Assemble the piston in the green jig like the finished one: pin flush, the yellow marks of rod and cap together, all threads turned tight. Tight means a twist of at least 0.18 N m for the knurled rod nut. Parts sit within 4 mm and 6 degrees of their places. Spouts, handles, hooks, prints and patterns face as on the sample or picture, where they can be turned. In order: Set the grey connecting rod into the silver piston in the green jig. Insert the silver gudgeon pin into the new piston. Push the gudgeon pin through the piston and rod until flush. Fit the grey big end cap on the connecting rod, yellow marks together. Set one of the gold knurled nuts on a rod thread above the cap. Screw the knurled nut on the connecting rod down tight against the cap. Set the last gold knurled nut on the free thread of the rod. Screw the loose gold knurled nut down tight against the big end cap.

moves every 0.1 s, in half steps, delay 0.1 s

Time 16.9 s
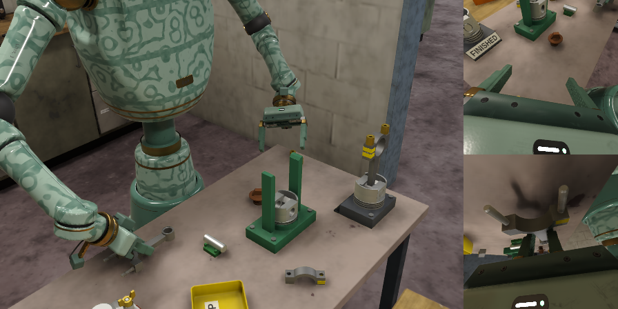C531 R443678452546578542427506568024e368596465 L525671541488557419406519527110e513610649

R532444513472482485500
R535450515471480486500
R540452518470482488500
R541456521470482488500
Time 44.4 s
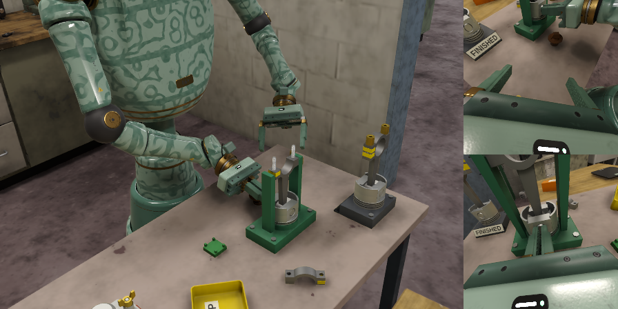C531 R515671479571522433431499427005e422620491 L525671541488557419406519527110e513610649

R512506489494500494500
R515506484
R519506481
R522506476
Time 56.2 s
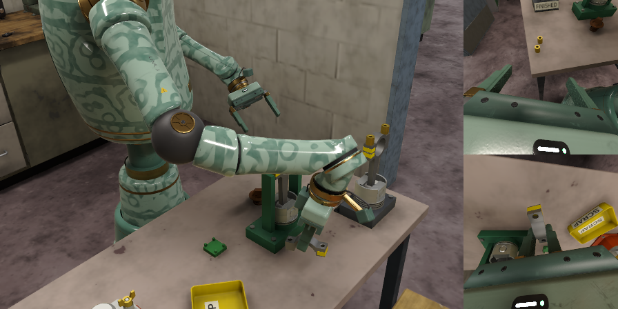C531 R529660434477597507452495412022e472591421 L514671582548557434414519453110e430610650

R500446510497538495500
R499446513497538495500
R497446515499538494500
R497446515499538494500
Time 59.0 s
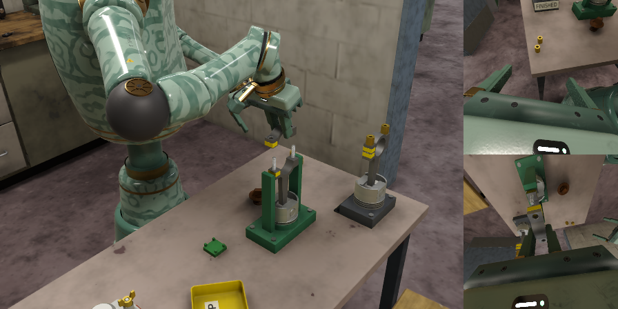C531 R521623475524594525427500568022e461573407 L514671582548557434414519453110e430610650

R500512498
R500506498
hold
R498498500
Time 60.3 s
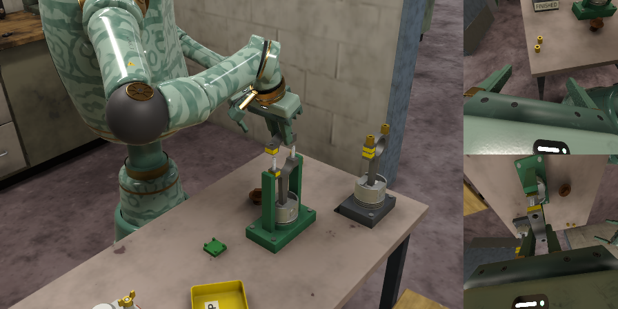C531 R522626475524594525427501568022e461575408 L514671582548557434414519453110e430610650

R506510499
R504510499
R500510500
R500508500
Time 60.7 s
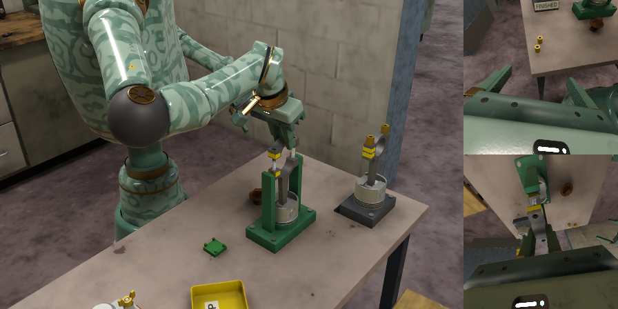C531 R523628475524594525427500569022e461576408 L514671582548557434414519453110e430610650

R500506500
hold
hold
hold
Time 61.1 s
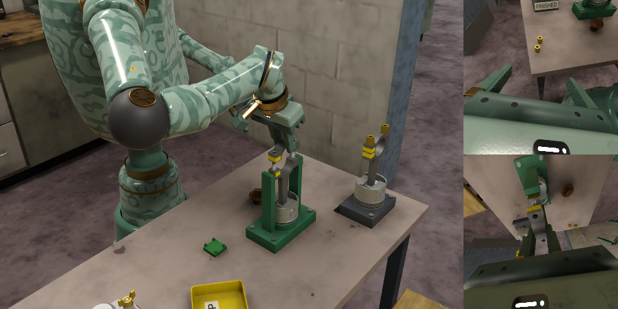C531 R523630475524594525427500569022e460577408 L514671582548557434414519453110e430610650

hold
R500502500
R500506500
R498512500
R498516500
R498520500
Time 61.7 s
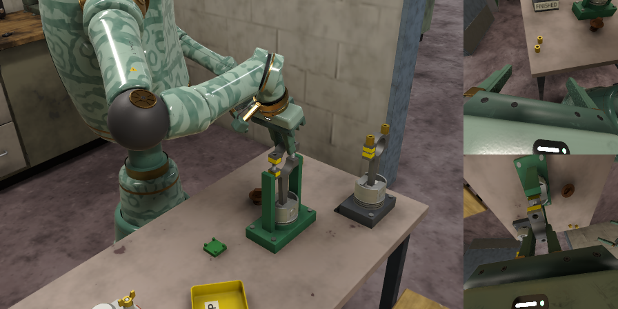C531 R523632475524594525427500569022e460578409 L514671582548557434414519453110e430610650

R498520500
R498514500
R500506500
R500502500
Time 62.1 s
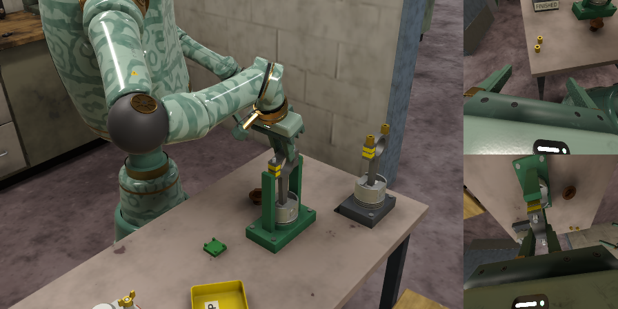C531 R523636475524594525427500569022e460579409 L514671582548557434414519453110e430610650

hold
hold
R500502500500500500515
hold
hold
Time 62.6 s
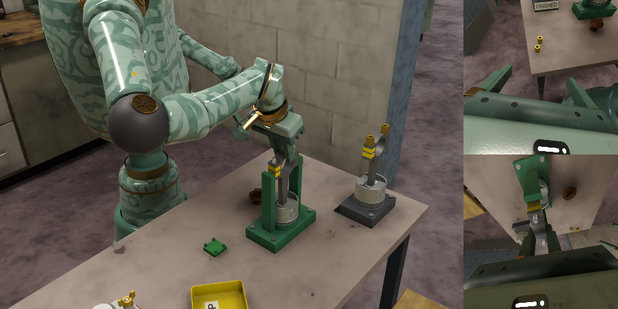C531 R523637475524594525427500569036e460580409 L514671582548557434414519453110e430610650

hold
R498494500
R498486499
R497470497
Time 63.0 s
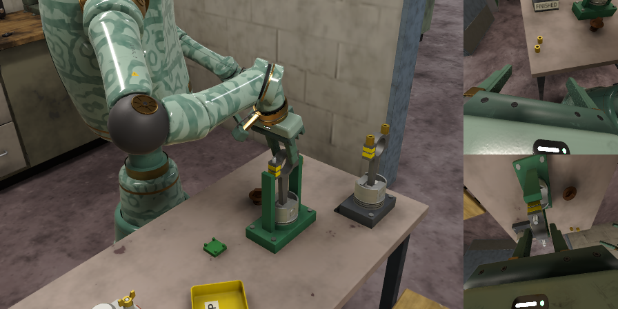C531 R523636475524594525427500569037e460580409 L514671582548557434414519453110e430610650

R497452495502500500500
R494440493
R494436493
R495450495
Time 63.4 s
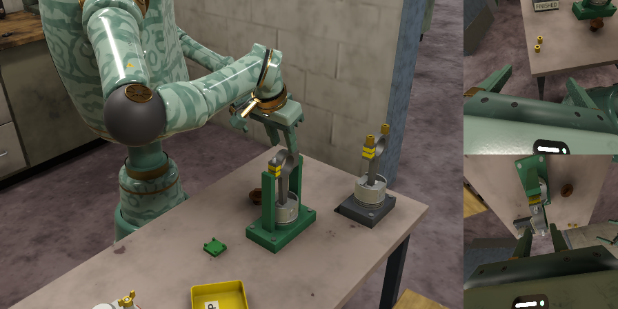C531 R522625473524594525427500569037e459572406 L514671582548557434414519453110e430610650

R497476497
hold
hold
hold
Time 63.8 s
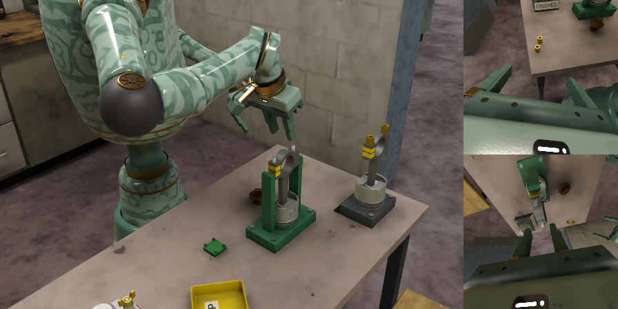C531 R522621473524594526427500569037e459570406 L514671582548557434414519453110e430610650

B499505500
B498514501
R499498504 B497524501
B497533501
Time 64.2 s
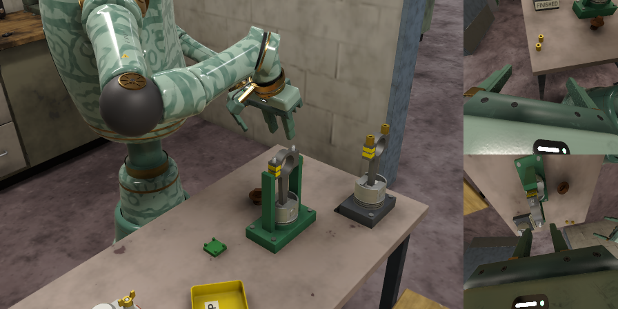C531 R521621478524594526427500569037e458570411 L513671587549557434414519453110e429610656

B496539501
B495543501
B494546502
B494546502
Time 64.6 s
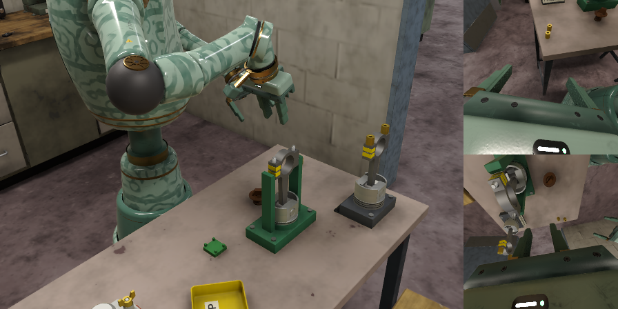C531 R519621497524594526427500568037e456570430 L510671606549557434414519453110e425610674

B495544501
B496540501
B496534501
B497525501
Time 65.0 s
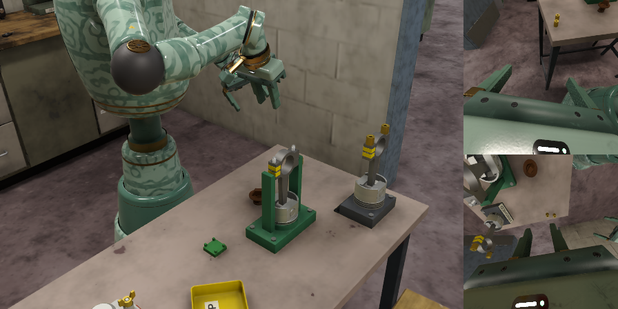C531 R516621515524594526427500568037e454570447 L507671624549557434414519452110e422610691

B498515501
hold
hold
hold
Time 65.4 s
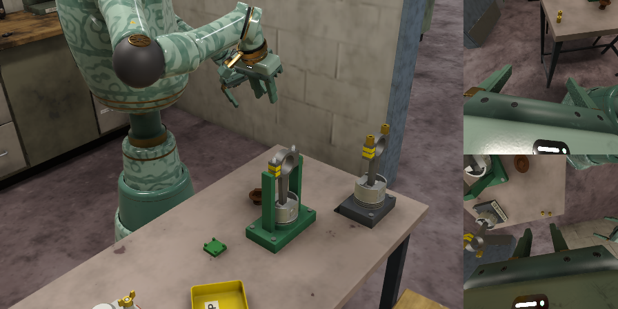C531 R516621519524594526427500568037e454570451 L506671627549557434414519452110e421610695

hold
hold
R505508511498498500500
R511520520494494501500
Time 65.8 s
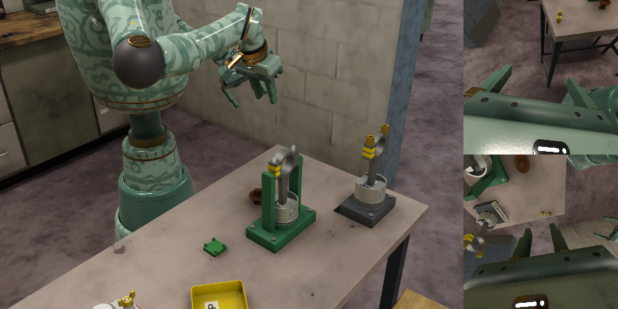C531 R516621520523594526426500567037e455572452 L506671627549557434414519452110e422610695

R520538536490488502500
R530554551489482505500
R535562564487480505500
R537562568485478505500
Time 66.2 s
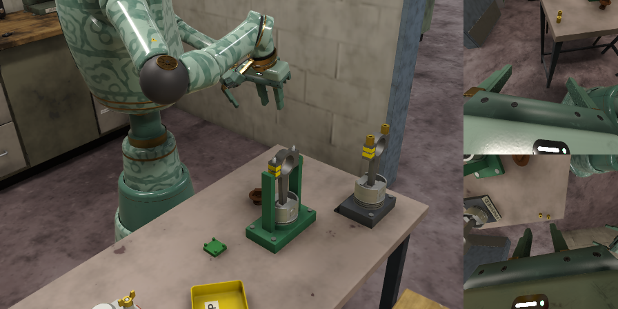C531 R522632530517596520419502558037e467586463 L506671627549557434414519452110e422610695

R537562568485478505500
R537564568485478505500
R537568568485478505500
R535570564485478505500
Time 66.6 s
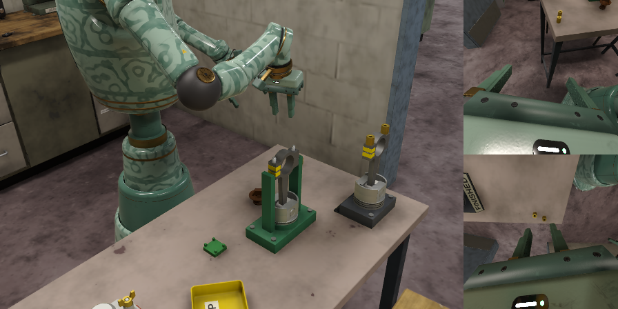C531 R530646544510599511410504543037e480596481 L506671627549557434414519452110e421610695

R531576559487478507500
R527580549487478507500
R523584540489480506500
R518584533491482506500
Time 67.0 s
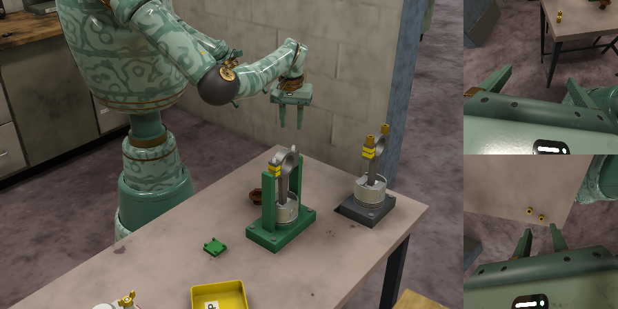C531 R536664555502600503404501528037e487602500 L506671627549557434414519452110e421610695

R511574520495488503500
R506560507498494500500
R500542500
R500528498
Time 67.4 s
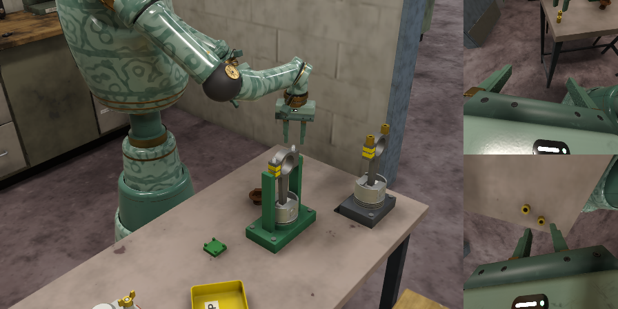C531 R538677558500600500402500522037e487605510 L506671627549557434414519452110e422610695

R500516498
R500508500
R500504500
hold
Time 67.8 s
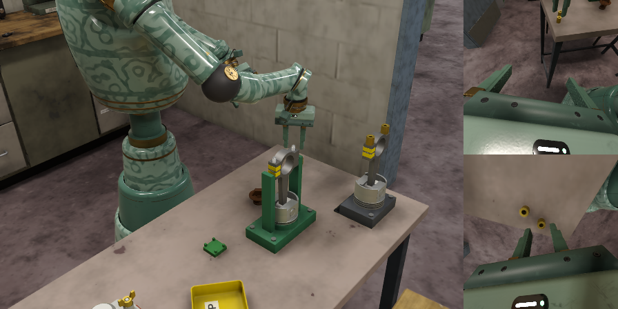C531 R538679558500600500402500522037e486606510 L506671627549557434414519452110e422610695

hold
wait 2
R498508498
R495516497
R496520499
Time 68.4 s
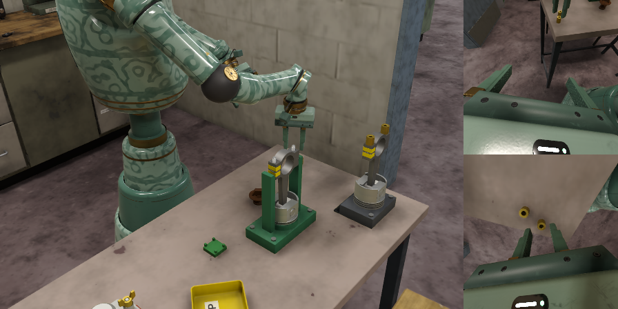C531 R538681558500600500402500522037e486606511 L506671627549557434414519452110e422610695

R498520500
R500516500
R500510500
hold
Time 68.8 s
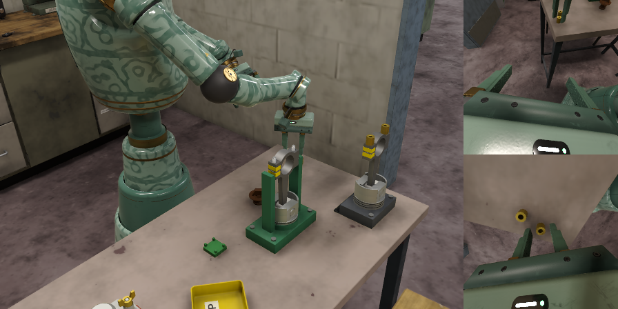C531 R537685558500600500402500522037e486607512 L506671627549557434414519452110e422610695

hold
hold
R500500498500500500464
hold
hold
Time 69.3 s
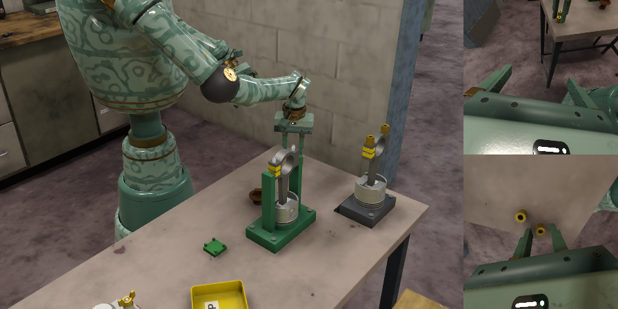C531 R537685558500600500402500522016e485607512 L506671627549557434414519452110e422610695

hold
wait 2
R500492500
R500480500
R498460492500496500500
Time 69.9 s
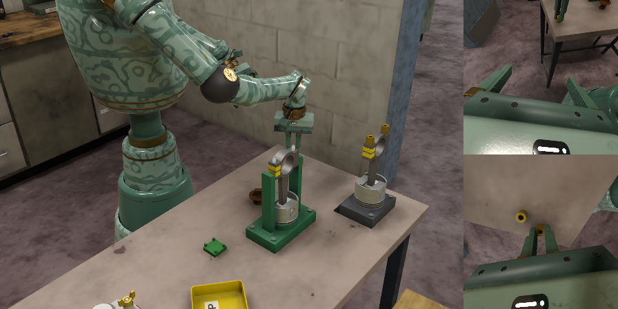C531 R537683558500600500402500522016e486607511 L507671627549557434414519452110e422610695

R497440478500486500500
R494424464500476502500
R493414450498468502500
R492412438498464500500
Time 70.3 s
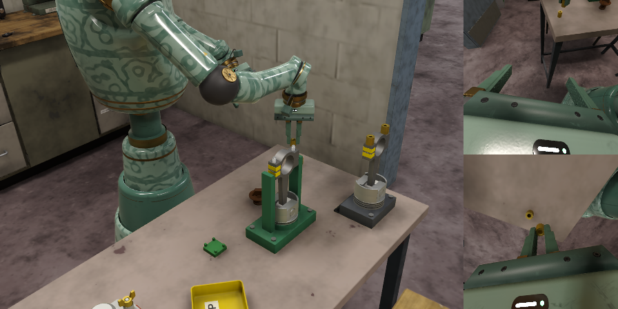C531 R536668551501600500400501506016e486602500 L506671627549557434414519452110e422610695

R493412430500462502500
R490418426500464502500
R491420422500464502500
R491424420498462502500
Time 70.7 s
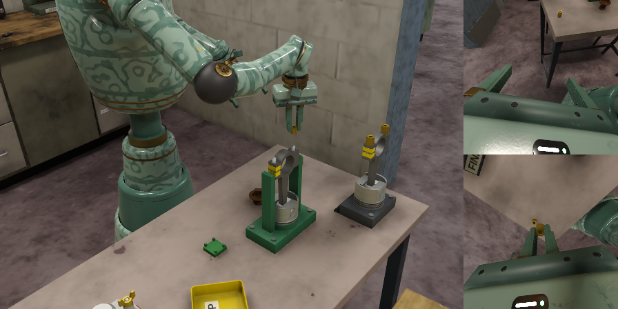C531 R535650535501600500402501479016e484593483 L506671627549557434414519452110e422610695

R492426418498462502500
R492428416500462502500
R491430414500462502500
R488432410500462500500
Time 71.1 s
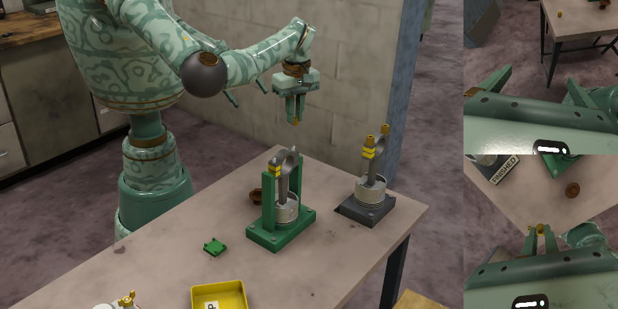C531 R533636520500600500410500456016e480585472 L507671627549557434414519452110e422610695

R488434408500462500500
R490440406500464500500
R491448404498464502500e456466460
R489462402498464502500
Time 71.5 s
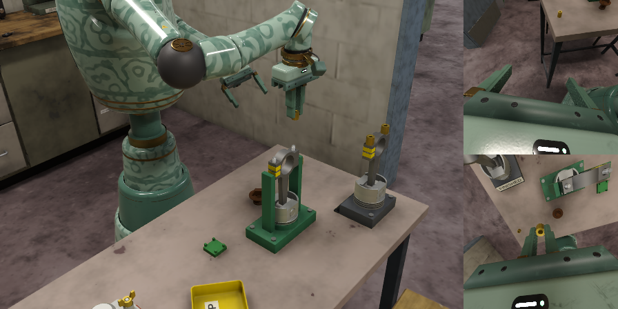C531 R531623500501600500426501433016e472575460 L506671627549557434414519452110e422610695

R489476404500464500500
R491498420500470500500
R494522452500482500500
R497534476498492500500
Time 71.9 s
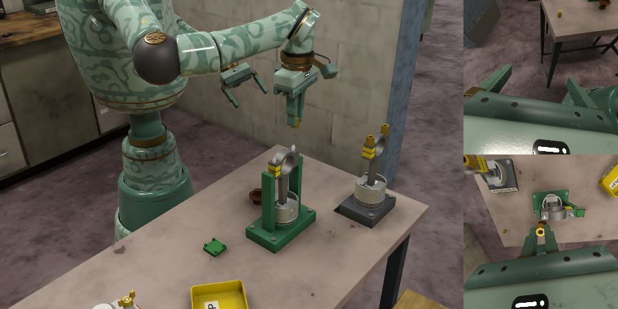C531 R528621481500600500445500417016e461570454 L506671627549557434414519452110e422610695

R498532492
R500522500
R500512502
R500506500
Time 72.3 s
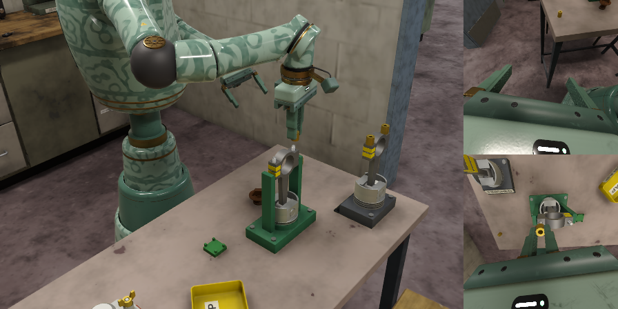C531 R528626480500600499446499416016e461572454 L506671627549557434414519452110e422610695

hold
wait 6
R498502502
R497506503
R495512503
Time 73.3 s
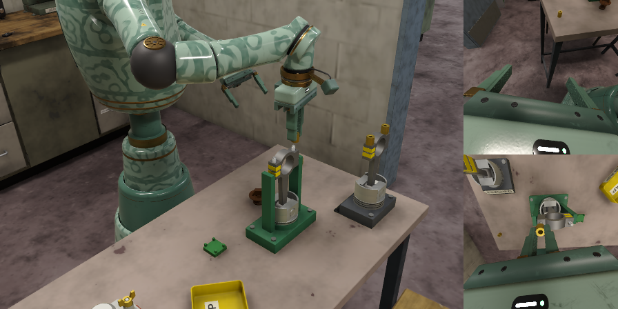C531 R528627480500600499445499416016e461572454 L506671627549557434414519452110e422610695

R495514503
R497512503
R498510500
R500510500
